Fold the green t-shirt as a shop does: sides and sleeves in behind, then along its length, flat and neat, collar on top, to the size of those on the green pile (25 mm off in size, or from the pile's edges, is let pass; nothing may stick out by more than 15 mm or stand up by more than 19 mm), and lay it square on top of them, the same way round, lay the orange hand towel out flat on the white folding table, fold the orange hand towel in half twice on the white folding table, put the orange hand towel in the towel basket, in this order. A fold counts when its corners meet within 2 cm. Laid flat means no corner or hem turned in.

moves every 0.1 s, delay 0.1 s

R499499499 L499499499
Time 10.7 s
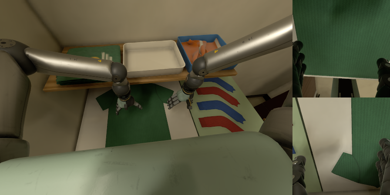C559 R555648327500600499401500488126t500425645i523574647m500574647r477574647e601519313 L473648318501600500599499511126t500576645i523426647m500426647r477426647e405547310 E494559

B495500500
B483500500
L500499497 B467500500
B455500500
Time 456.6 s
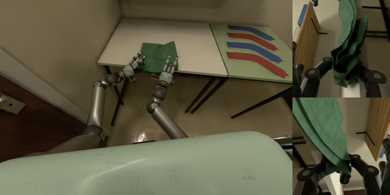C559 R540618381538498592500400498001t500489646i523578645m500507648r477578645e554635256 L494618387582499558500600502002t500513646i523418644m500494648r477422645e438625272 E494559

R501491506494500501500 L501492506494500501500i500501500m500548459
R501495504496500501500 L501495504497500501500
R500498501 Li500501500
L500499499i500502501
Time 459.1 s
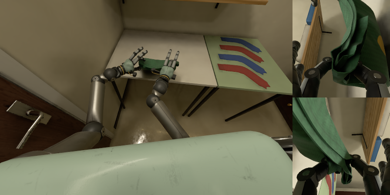C559 R540613383538507592501400507001t500489646i523578645m500507648r477578645e550634260 L494613389582505557499600493002t500513646i523422645m500494648r477422645e438623275 E494559

R500479499e500480501 L500479499e500479501
R500479499e500479501 L500479499e500479501
R501480499e500479500 L500480499e499479501
R500477499e499479501 L500478499e499478501
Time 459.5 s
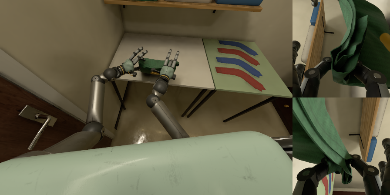C559 R540613383538507592501400507001t500489646i523578645m500507648r477578645e550634260 L494613389582505557499600493002t500513646i523422645m500494648r477422645e438623275 E494559

R500477499e499479501 L500478499e500479501
R500478499e500479501 L500478499e500479501
R501480499e500479501 L501479499e500479501
R500478499e500479501 L500477499e499479501
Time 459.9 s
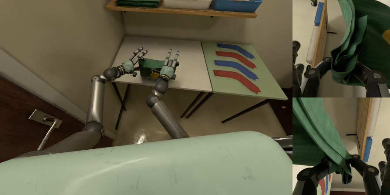C559 R540613383538507592501400507001t500489646i523578645m500507648r477578645e550633260 L494613389582505557499600493002t500513646i523422645m500494648r477422645e438622275 E494559

R500478499e500479501 L500478499e499479501
R500479499e500479501 L500479499e500479501
R500480499e500479500 L500480498e500479501
R500479499e500480501 L500479498e499479501
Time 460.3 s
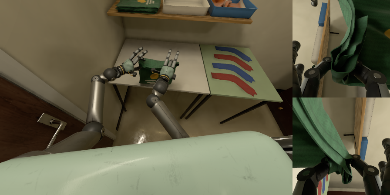C559 R540613383538507592501400507001t500489646i523578645m500507648r477578645e550634260 L494613390582505558499600493002t500513646i523422645m500494648r477422645e438623275 E494559

R500479499e500480501 L500479499e499479501
R501478499e500480501 L500478499e500479502
R501479499e500480500 L501479499e500479501
R500479499e500480501 L501479499e499479501
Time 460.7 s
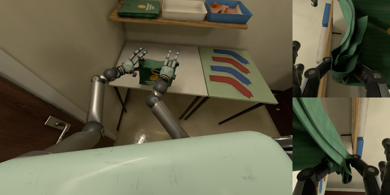C559 R540613383538507592501400507001t500489646i523578645m500507648r477578645e550634260 L494613389582505557499600493002t500513646i523422645m500494648r477422645e438623275 E494559

R500479498e500480501 L500479499e499479501
R500479499e500480501 L500479499e500479501
R500478499e500479501 L500478499e500479501
R500478499e500479501 L500478498e500479501
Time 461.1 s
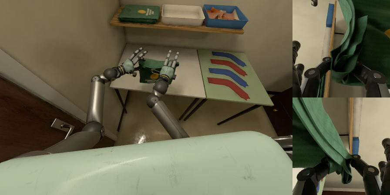C559 R540613383538507592501400507001t500489646i523578645m500507648r477578645e550634259 L494613389582505558499600493002t500513646i523422645m500494648r477422645e438623275 E494559

R500478499e500479501 L500478498e499479501
R500479499e500479501 L500478499e499479501
R501479498e500480501 L500479499e500479502
R501479498e500480501 L500479499e500479501
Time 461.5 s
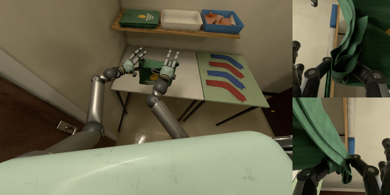C559 R540613383538507592501400507001t500489646i523578645m500507648r477578645e550633260 L494613389582505558499600493002t500513646i523422645m500494648r477422645e438622275 E494559

R500480499e500480501 L501480498e499479501
R500482499e500479500 L501482498e499479501
R500485499e501480499 L500485499e500479500
R500488499e501484500 L500487499e500484501
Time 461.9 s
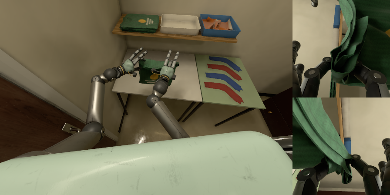C559 R540614383538507592501400507001t500489646i523578645m500507648r477578645e551633259 L494614389582505557499600493002t500513646i523422645m500494648r477422645e438622275 E494559

R500491499e500491501 L500491499e500490501
R500494499e500496501 L500495499e499496501
hold
hold
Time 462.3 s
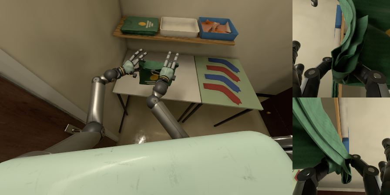C559 R540615383538507592501400507001t500489646i523578645m500507648r477578645e551634259 L494615389582505558499600493002t500513646i523422645m500494648r477422645e437623275 E494559

hold
R501498498
hold
hold
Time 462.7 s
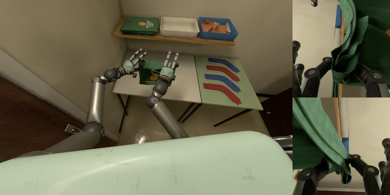C559 R540615383538507592501400507001t500489646i523578645m500507648r477578645e551634259 L494615389582505557499600493002t500513646i523422645m500494648r477422645e437623275 E494559

hold
hold
hold
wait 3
R501499504500498500500 L501498501495498500500
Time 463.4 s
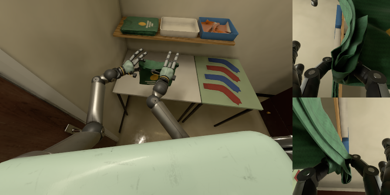C559 R540615383538507592501400507001t500489646i523578645m500507648r477578645e551634259 L494615389582505557499600493002t500513646i523422645m500494648r477422645e437623275 E494559

R501499509500496500500 L501498504491497499500
R502498512500495500500 L501498506490498499500
R502498512500495500500 L501498506490498499500
R502498512500496500500 L501497506490497499500
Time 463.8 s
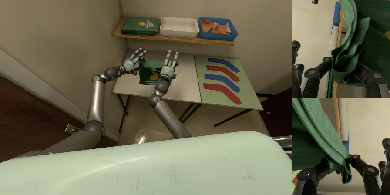C559 R540615387534507594501400507001t500489646i523578645m500507648r477578645e554634261 L494615391580510559500599483002t500513646i523422645m500494648r477422645e438623276 E494559

R502498511500496500500 L501496505490497499500
R502497511501495500500 L500496504490498499500
R501496511501494500500 L500496505489498499500
R501496512500495501500 L501496505489497499500
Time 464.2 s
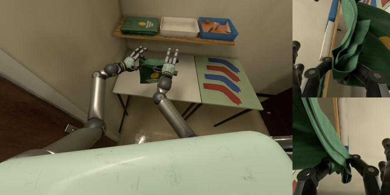C559 R541615393528507596500400507001t500489646i523578645m500507648r477578645e558633263 L494614394578517560503595468002t500513646i523422645m500494648r477422645e439621279 E494559

R502497512500495501500 L501496504489497499500
R501496511500494500500 L501496503489497499500
R501496511500494500500 L501495503488497498500
R501495511500495500500 L501494502488497498500
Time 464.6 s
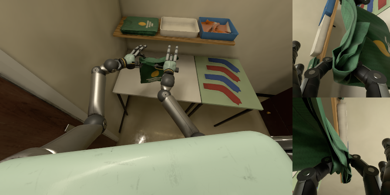C559 R541613399519507598500400507001t500489646i523578645m500507648r477578645e564632267 L495613397576527559507587451002t500513646i523422645m500494648r477422645e440617284 E494559

R501495510500495500500 L500495501488497499500
R500495509500494500500 L500495500487497499500
R500495509500494500500 L500494499487497499500
R499494508501493500500 L500493497489496499500
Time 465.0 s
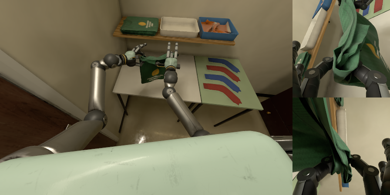C559 R541612404511507599499400507001t500489646i523578645m500507648r477578645e569631269 L495612398574536556512576436002t500513646i523422645m500494648r477422645e441613289 E494559

R499493507501492500500 L501493496492495499500
R500488506500489500500e526492508 L502488494498492502500
R499482507500487500500 L503483491504490504500e514512485
R499475509500486500500 L504476488507488505500
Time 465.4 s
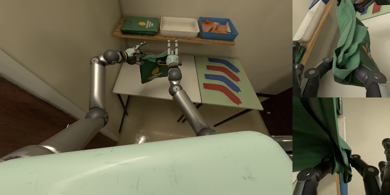C559 R541609407500506600499400506001t500489646i523578645m500507648r477578645e576629271 L495609397570541559517570430002t500513646i523422645m500494648r477422645e443614288 E494559

R498469510500485500500 L505470488507488505500
R496463511500484500500 L505464488507488505500
R494458513500484500500 L506458487508487505500
R492453514500484500500 L507453486508487505500
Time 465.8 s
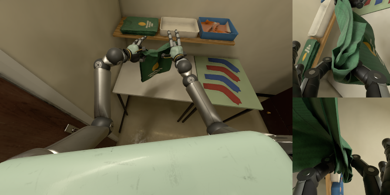C559 R539595413476507597497400506001t500489646i523578645m500507648r477578645e588621281 L497595392552539576524579443002t500513646i523422645m500494648r477422645e449620280 E494559

R490449514500484500500 L509451485508488505500
R488448513500485500500 L510449486508488505500
R487447512500484500500 L511449487508487505500
R487447511500484500500t500534478 L511450488508487505500
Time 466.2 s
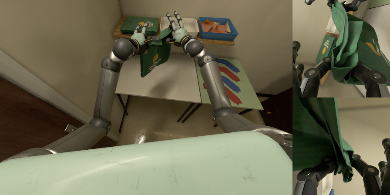C559 R534577419457506590495400505001t500489646i523578645m500507648r477578645e591612293 L501576387537534587526586455002t500513646i523422645m500494648r477422645e443618283 E494559

R487449510500485500500 L511453490508487505500
R487452508500485500500 L511455491509488504500
R489457505500485500500 L510458492508488504500
R491462503500485500500 L510462493508488505500
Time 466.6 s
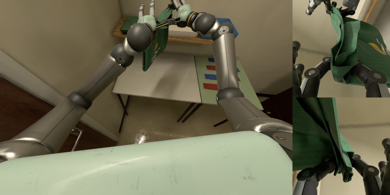C559 R529554423436507577494400504001t500489646i523578645m500507648r477578645e591591311 L506554383515524596527592473001t500513646i523422645m500494648r477422645e424584307 E494559

R492467502500485500500 L509467494507488505500
R494474501500485500500 L506475495507488505500t500466478
R496481500500487500500 L504482496506490504500
R498488498500492500500 L501488498504494499500
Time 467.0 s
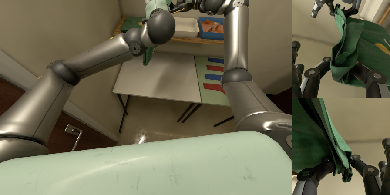C559 R526541425421507561494400503001t500489646i523578645m500507648r477578645e590575319 L509542381496513599523596488001t500513645i523422645m500493648r477422645e427560315 E494559

R499492497500496500500 L501492497500499493500
R501494494500499500500 L502494494498502490500
R505495492500501500500 L504495492497503488500
R508497490500502500500 L507496491497503488500
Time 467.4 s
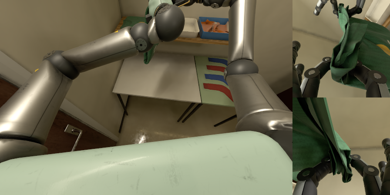C559 R527539424418506557494400502001t500489646i523578645m500507648r477578645e591573319 L511539380496514599533593488001t500513645i523422645m500493648r477422645e430562315 E494559

R510495489 L509495490497504489500
R511496488500501500500 L510495489498504489500
R512497488500502500500 L510497488498503489500
R513497487 L511497487498503489500
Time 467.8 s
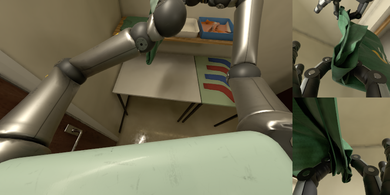C559 R531538420419507559494400503001t500489646i523578645m500507648r477578645e595575317 L515537377504519598548586482001t500513645i523422645m500493648r477422645e433567315 E494559

R513497486500501500500 L511497487497503489500
R514496486501501500500 L511497487497503489500
R515497485500501500500 L512498487498503490500
R515498485500501500500 L512497487498503490500
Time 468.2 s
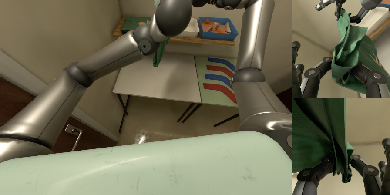C559 R537537415420506560494400502001t500489646i523578645m500507648r477578645e598578314 L520537372511522597559577476001t500513645i523422645m500493648r477422645e437570314 E494559

R515498485500501500500 L511498487498503490500
R516498485500501500500 L510499487498503490500
R514498486500501500500 L510498487498503491500
R508498490 L506498491
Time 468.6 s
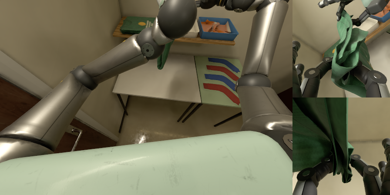C559 R545537410422506562494400503001t500489646i523578645m500507648r477578645e603580310 L526536368519523596568567471001t500513645i523422645m500493648r477422645e441573313 E494559

L501499496499500498500
L498499499500500499500
hold
hold
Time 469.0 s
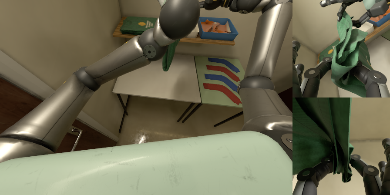C559 R547536408422506562494400503001t500489646i523578645m500507648r477578645e605581308 L528536366521523595571563469001t500513645i523422645m500493648r477422645e442574313 E494559

hold
hold
R499498497 L499499497
R498498497 L498498496
